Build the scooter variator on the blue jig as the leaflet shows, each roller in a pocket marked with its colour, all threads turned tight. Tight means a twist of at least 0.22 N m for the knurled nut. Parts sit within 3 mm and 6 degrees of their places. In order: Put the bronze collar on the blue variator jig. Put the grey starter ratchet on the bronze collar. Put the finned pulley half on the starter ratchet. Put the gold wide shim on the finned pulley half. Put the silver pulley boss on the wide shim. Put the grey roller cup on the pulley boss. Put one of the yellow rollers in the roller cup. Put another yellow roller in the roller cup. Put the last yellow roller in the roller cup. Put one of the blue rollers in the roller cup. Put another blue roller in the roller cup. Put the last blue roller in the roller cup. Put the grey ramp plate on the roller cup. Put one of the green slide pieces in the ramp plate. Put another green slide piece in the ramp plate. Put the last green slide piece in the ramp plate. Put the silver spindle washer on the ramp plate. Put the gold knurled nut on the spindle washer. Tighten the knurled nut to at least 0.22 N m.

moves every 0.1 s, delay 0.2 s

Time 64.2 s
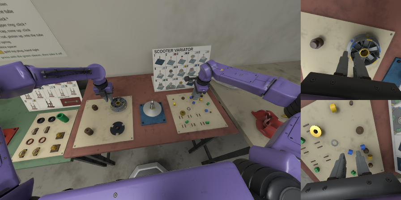C553 R573636357500600500504500600028e617564288 L434635350499600500599501515018e405541281 E491553

L500523500
L500518500
L499510500
hold
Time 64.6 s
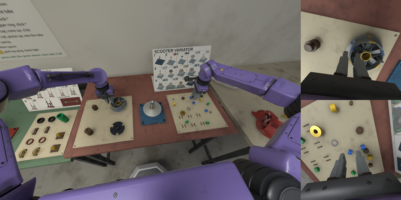C553 R573636357500600500504500600028e617564288 L434642350500600500599500515018e406545283 E491553

hold
hold
L500500500500500500482
hold
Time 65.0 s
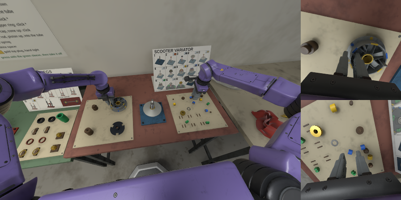C553 R573636357500600500504500600028e617564288 L434645350500600500599500514018e406546284 E491553

hold
hold
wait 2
L500491500
L500482500
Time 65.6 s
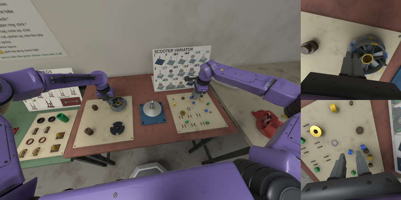C553 R573636357500600500504500600028e617564288 L434645350500600500599500514005e406546284 E491553

L501466500e496487491
L502456499
L510453497500498499500
L521457493500495499500
